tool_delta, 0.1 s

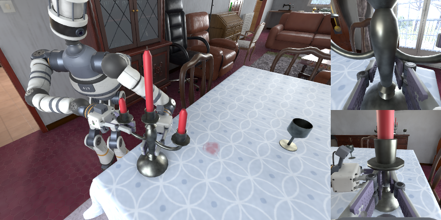R -124 371 411, 89 6 -45, -45 2 -89, 11. L -47 423 365, -26 13 -96, -96 1 26, 35. Camera 1278, 0 58 81, 100 0 0

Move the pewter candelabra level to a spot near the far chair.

R500500500500500500535 L497500499499498499465
